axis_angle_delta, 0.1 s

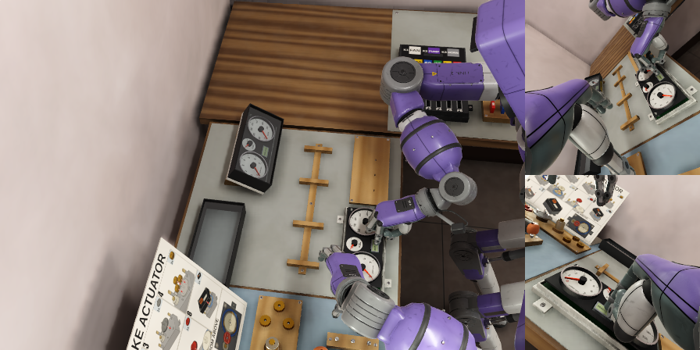R 415 145 809, 30 16 -94, 92 20 33, 0, tips 21 44 81, 17 47 124, 6 43 74, -10 40 66. L 495 332 923, 30 -9 -95, -17 97 -15, 95, tips 15 8 124, 21 -102 126, 4 -102 125, -12 -103 122. Camera 472 863 1996, 17 -58 -80, -98 -20 -6

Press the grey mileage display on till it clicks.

right position: -0.1 0.0 -0.6; thumb: 0.1 0.1 0.0; index: 0.0 0.1 0.1; middle: 0.0 0.0 0.0; ring: 0.0 0.0 0.0
left position: 0.0 0.0 0.0; gripper: 9.5; thumb: 0.0 0.0 0.0; index: 0.0 0.0 0.0; middle: 0.0 0.0 0.0; ring: 0.0 0.0 0.0
